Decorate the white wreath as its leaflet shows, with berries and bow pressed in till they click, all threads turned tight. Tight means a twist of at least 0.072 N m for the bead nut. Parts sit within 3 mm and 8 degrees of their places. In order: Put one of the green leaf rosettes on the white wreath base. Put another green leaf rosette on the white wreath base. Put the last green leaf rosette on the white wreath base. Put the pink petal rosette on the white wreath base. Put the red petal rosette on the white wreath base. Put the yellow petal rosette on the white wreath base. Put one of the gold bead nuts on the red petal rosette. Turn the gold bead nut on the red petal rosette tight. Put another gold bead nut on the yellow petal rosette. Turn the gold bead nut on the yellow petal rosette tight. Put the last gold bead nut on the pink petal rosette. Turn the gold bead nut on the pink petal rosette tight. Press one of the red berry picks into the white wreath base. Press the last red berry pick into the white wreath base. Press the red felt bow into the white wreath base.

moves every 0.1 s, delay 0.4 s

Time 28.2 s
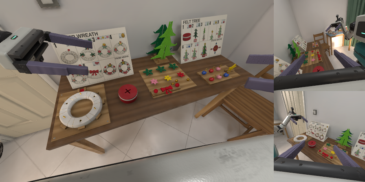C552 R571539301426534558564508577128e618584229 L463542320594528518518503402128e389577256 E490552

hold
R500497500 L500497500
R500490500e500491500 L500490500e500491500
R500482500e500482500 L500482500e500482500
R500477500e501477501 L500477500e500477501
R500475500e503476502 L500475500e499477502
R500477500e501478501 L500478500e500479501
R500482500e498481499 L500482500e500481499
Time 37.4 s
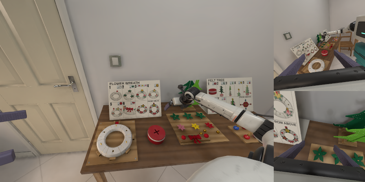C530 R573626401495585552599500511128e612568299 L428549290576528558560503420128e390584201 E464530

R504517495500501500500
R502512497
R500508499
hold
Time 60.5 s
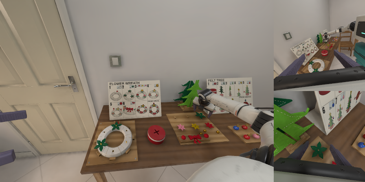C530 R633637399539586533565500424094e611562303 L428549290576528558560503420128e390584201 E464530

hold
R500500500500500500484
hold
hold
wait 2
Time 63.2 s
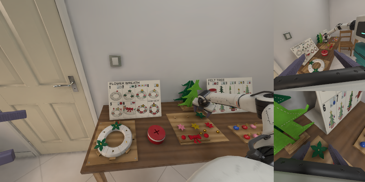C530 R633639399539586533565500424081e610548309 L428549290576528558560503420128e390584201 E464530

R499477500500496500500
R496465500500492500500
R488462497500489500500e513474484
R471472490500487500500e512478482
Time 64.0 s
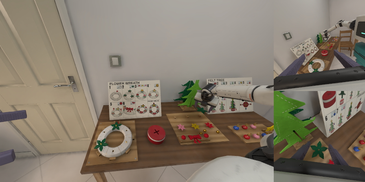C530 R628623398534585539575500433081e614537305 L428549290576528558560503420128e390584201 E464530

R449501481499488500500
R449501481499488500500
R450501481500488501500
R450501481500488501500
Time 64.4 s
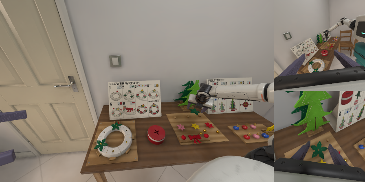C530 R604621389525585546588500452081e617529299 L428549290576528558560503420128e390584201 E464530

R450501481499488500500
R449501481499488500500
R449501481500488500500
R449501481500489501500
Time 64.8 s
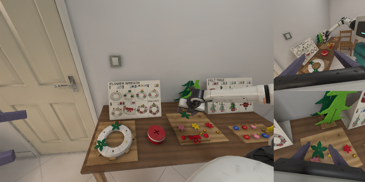C530 R582621381516585549595500469081e617530299 L428549290576528558560503420128e390584201 E464530

R450501480500489501500
R450500480500488500500
R449500480499488500500
R449500481499488500500
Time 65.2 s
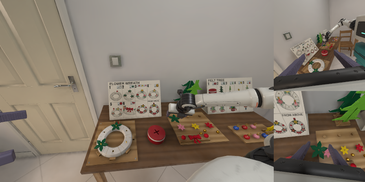C530 R559621372507586551599500486081e615535304 L428549290576528558560503420128e390584201 E464530

R450501480500488500500
R450500480500488501500
R449500480500488501500e473527519
R449501481500488500500e469525520
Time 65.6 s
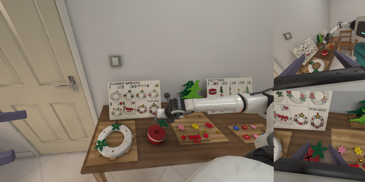C530 R540621365499586551600500502081e611543309 L428549290576528558560503420128e390584201 E464530

R449501480500488500500e466523519
R450500479500488501500
R451500479500488500500
R451501480500488500500
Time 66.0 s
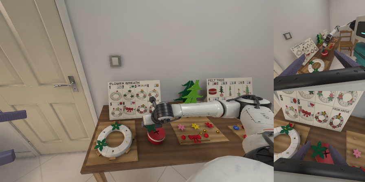C530 R517621356490586550598500520081e601556317 L428549290576528558560503420128e390584201 E464530

R455505482500489501500
R466514486500492501500
R479519491500495500500
R490518495
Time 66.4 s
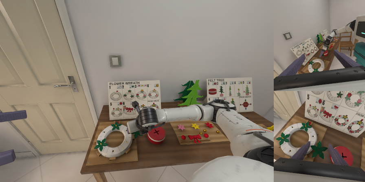C530 R492622346480586547592500540081e580569326 L428549290576528558560503420128e390584201 E464530

R497513498
R500507500
hold
hold
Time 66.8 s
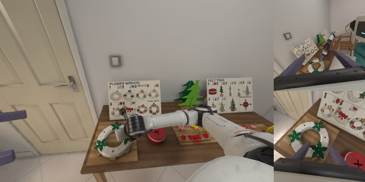C530 R482628341476586545588500547081e572574327 L428549290576528558560503420128e390584201 E464530

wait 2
R500504500
R500509501
R501510500
R501509500
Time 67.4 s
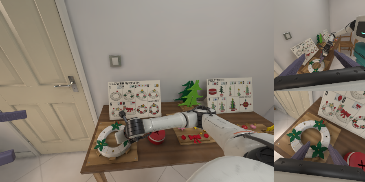C530 R482630341476586545588500547081e572575326 L428549290576528558560503420128e390584201 E464530

R500508500
R500506500
R500503500
hold
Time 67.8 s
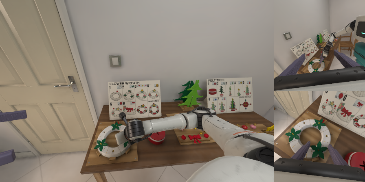C530 R482633341476586545588500547081e572576325 L428549290576528558560503420128e390584201 E464530

hold
R500500500500500500513
hold
hold
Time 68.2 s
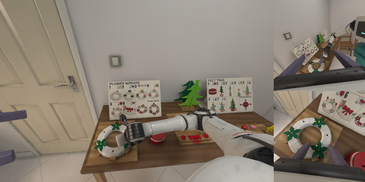C530 R482636341476586545588500547081e572577325 L428549290576528558560503420128e390584201 E464530

hold
hold
hold
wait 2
R500489500500502500500e496495504
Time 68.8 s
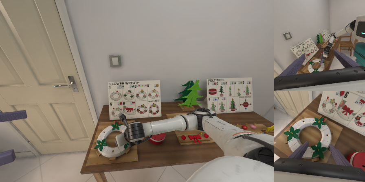C530 R482636342476586545588500547094e572577325 L428549290576528558560503420128e390584201 E464530

R501478500500505500500e494493506
R509469502499510500500e495491506
R519466505499514500500
R534476510500515499500
R547491514499516499500
R552499515499516500500
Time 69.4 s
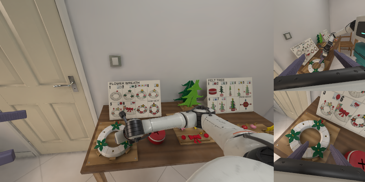C530 R484627342479586547592500540094e571574327 L428549290576528558560503420128e390584201 E464530

R553500515500515499500
R552500514499514499500
R552501515499514500500
R552501515499514500500
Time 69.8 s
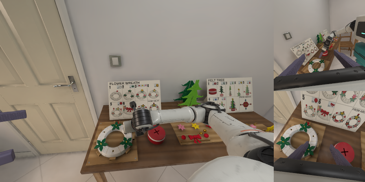C530 R502621347491587549599501517094e582568325 L428549290576528558560503420128e390584201 E464530

R552500514499514499500
R552500514500515499500
R552501514500515500500
R552501514499514500500
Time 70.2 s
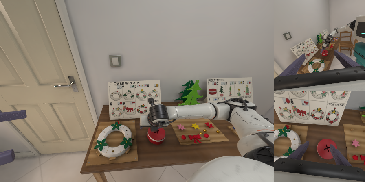C530 R522621353500587549600501498094e595561320 L428549290576528558560503420128e390584201 E464530

R552500514499514500500
R552500514499514500500
R552501514499514500500
R549503513500514500500
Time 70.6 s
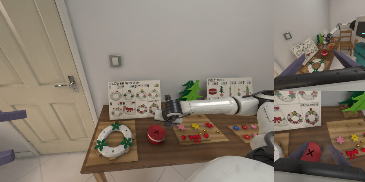C530 R548621360513588547596500474094e610544310 L428549290576528558560503420128e390584201 E464530

R544508511500513500500
R529518508500509500500
R515525504
R505523501
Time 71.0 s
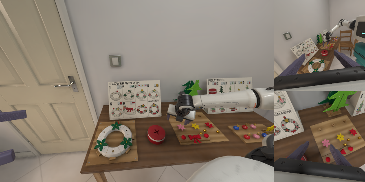C530 R571622366522588542588500453094e615532302 L428549290576528558560503420128e390584201 E464530

R501516500
R499509500
hold
hold
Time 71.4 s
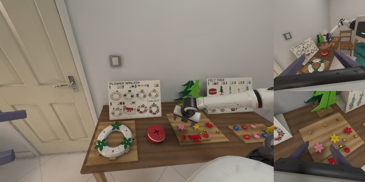C530 R580631368525588540584501446094e615533303 L428549290576528558560503420128e390584201 E464530

R500500500
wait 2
R500507499500501500478
R500514499
R500514500499501500500
R500509500
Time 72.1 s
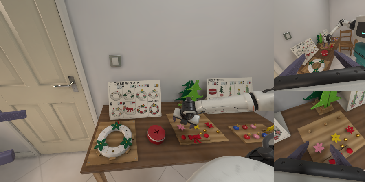C530 R580633368525588540584500446094e615535304 L428549290576528558560503420128e390584201 E464530

R500505500
hold
hold
hold
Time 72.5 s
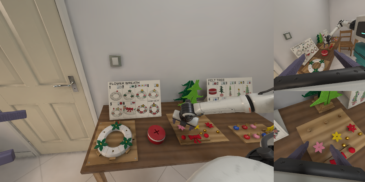C530 R580638368526588539584500445091e614538305 L428549290576528558560503420128e390584201 E464530

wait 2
R500499500500500500484
hold
R500500500
hold
R500496500500499500500
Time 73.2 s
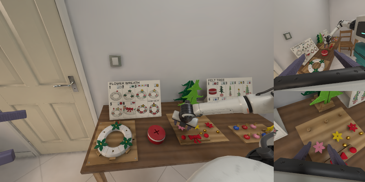C530 R580639368526588539584500445072e614538305 L428549290576528558560503420128e390584201 E464530

R500487500500498500500
R498474500500494500500
R495462499500489500500e509478483
R485463496500486500500
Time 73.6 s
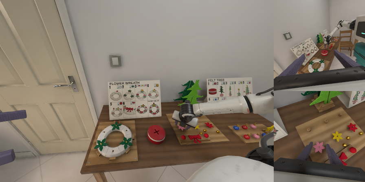C530 R580638368525588539584500446059e614537305 L428549290576528558560503420128e390584201 E464530

R471475492500484500500
R458488488500483500500
R451496486500483500500
R448500485500484500500
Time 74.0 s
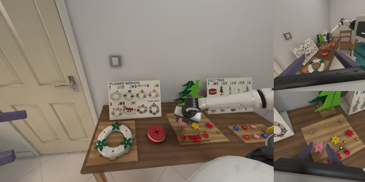C530 R578626368521588542590500456059e616532301 L428549290576528558560503420128e390585201 E464530

R447501484500484500500
R447501484500484500500
R448501485500485500500
R448501485500485501500
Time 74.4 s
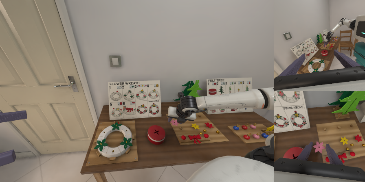C530 R559621362510588546598500480059e616532301 L428549290576528558560503420128e390585201 E464530

R448501484500484501500
R448500484500484500500
R448500484500484500500
R448501484500484501500
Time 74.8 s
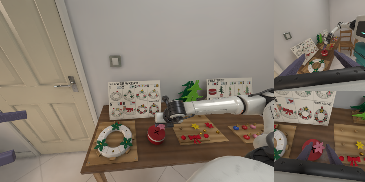C530 R533622354497588547600500507059e608548312 L428549290576528558560503420128e390584201 E464530

R448501483500484501500
R448500483500484500500e461522516
R448501484500484500500
R456507486500487501500
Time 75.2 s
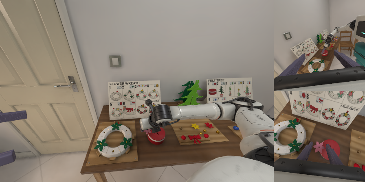C530 R512622348487588545596500528059e598559318 L428549290576528558560503420128e390584201 E464530

R469515490500491501500
R482519494500494501500
R492518497
R498512499
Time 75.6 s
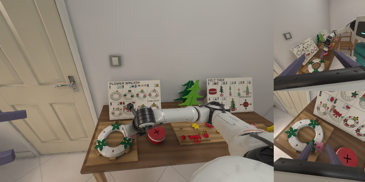C530 R490622341477588541586499550059e581569325 L428549290576528558560502420128e390584201 E464530

R501506500500500500500
hold
hold
hold
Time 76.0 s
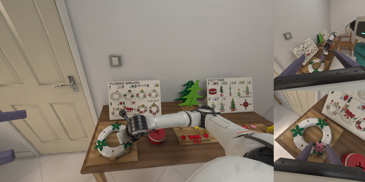C530 R483630339473588539583500556059e575575325 L428549290576528558560503420128e390584201 E464530

hold
R500503500
R501507500
R501509500
R500509500
R500507499
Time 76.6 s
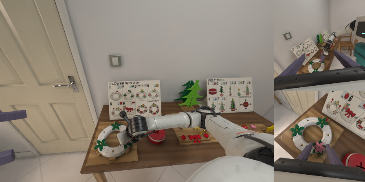C530 R483631339473588539583500556059e575575325 L428549290576528558560503420128e390584201 E464530

R500505500
hold
hold
R500500500
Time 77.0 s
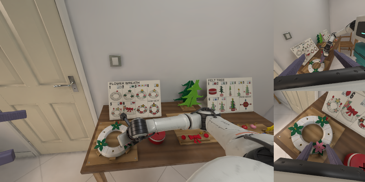C530 R483634339473588539583500556059e575576324 L428549290576528558560503420128e390584201 E464530

hold
R500500500500500500513
hold
hold
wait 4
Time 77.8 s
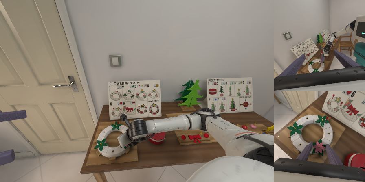C530 R483635339473588539583500556059e575577324 L428549290576528558560503420128e390584201 E464530

hold
R500489500500502500500
R502478501500504500500
R511470502500509500500
R523467505500513500500
R537478509500514500500
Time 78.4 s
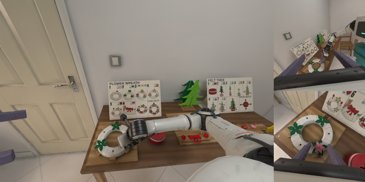C530 R483633339474588539583500555072e575576324 L428549290576528558560503420128e390584201 E464530

R548493512500514500500e537479493
R554500513500514500500e543474488
R554500512501513499500
R553500512501513499500
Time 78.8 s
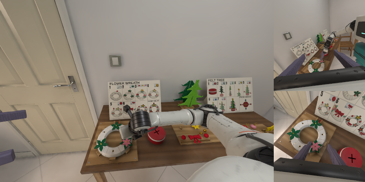C530 R490622340479588543590501543072e576573325 L428549290576528558560503420128e390584201 E464530

R553501513500513500500
R554500513500513500500
R554500512501513500500
R553500512501513500500
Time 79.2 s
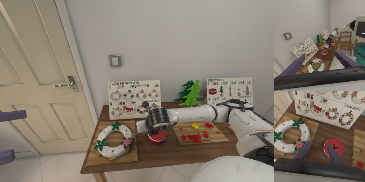C530 R513621346488587547597500524072e594563320 L428549290576528558560503420128e390584201 E464530

R553500512500513499500
R554501512500513499500
R554501512500513500500
R553500512500512500500
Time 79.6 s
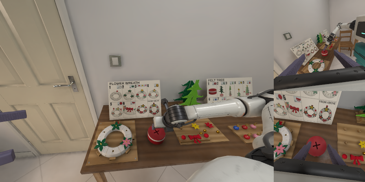C530 R537621351498587549600501504072e610546310 L428549290576528558560503420128e390584201 E464530

R553500512501513499500e507477480
R554500512501513499500
R553500512500513500500
R553500512500513500500
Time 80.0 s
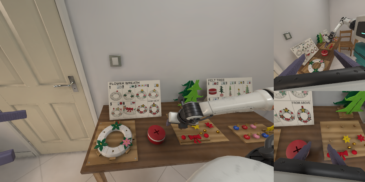C530 R561621357508587549599500484072e616528300 L428549290576528558560503420128e390584201 E464530

R553500512501513499500
R554500511501513499500
R554500511500513499500
R553500512500513499500
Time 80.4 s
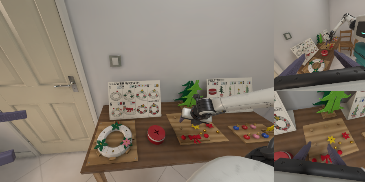C530 R585622362517587547594500465072e618519291 L428549290576528558560503420128e390584201 E464530

R552501512501513499500
R550503511501513499500
R545507509500512500500
R531516506500507500500
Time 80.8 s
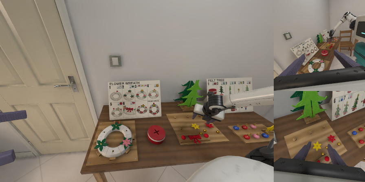C530 R609622367527586543585500447072e618515288 L428549290576528558560503420128e390584201 E464530

R516525504501503499500
R506523502
R501516500
R500508499
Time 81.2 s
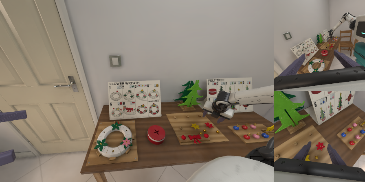C530 R630624371535586538573500432072e618516290 L428549290576528558560503420128e390584201 E464530

R499503500
hold
R500501500
hold
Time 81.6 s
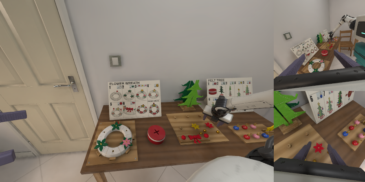C530 R632633372536585538573500431072e618522294 L428549290576528558560503420128e390584201 E464530

R500500500
hold
hold
R500507500499501500500
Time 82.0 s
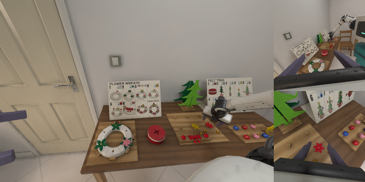C530 R632634372536585538573500431072e618523294 L428549290576528558560503420128e390584201 E464530

R500513500
R500513500500501500500
R500509500
R500505500
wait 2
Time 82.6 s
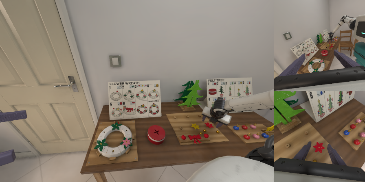C530 R632636372536586537572499431072e618525296 L428549290576528558560503420128e390584201 E464530

hold
R500500500500500500484
hold
hold
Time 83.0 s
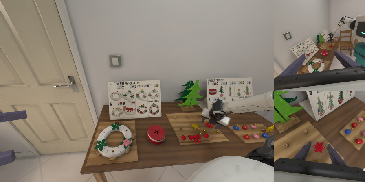C530 R632639372536586537572500430072e618526297 L428549290576528558560503420128e390584201 E464530

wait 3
R500495500
R500487500500499500500
R498475500500496500500
R497464500500493500500
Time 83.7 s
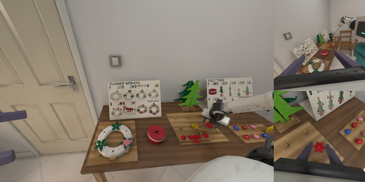C530 R632639372536586537572500430059e618526297 L428549290576528558560503420128e390584201 E464530

R486464497500490501500
R469474494500489501500
R457485492500489500500
R451495491499489500500
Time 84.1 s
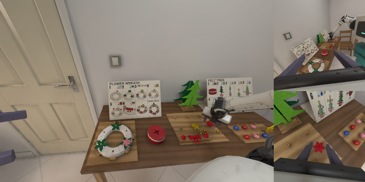C530 R632631372535585539574500433059e618519292 L428549290576528558560503420128e390584201 E464530

R449499491500490500500
R449501490500490500500
R449501490500490500500
R449501490500490501500
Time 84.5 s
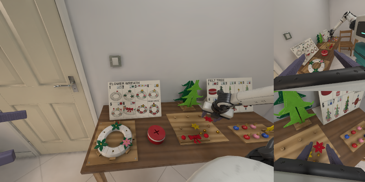C530 R620621370529585543583500445059e618513287 L428549290576528558560503420128e390584201 E464530

R449501491500490501500
R449501491499490500500
R450501490499490500500
R449501490500490500500
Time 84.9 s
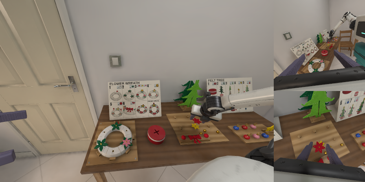C530 R594621365521585548592500460059e619516289 L428549290576528558560503420128e390584201 E464530

R449500490500490500500
R449500490500490501500
R449500490500490501500
R449501490500490500500
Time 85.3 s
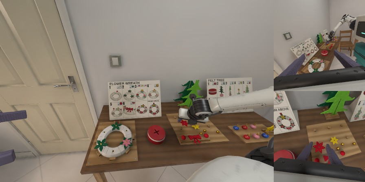C530 R572621361513586550597499475059e618525296 L428549290576528558560503420128e390584201 E464530

R449501490500490500500
R449500490500490500500
R449500490500489500500
R449500490501489501500
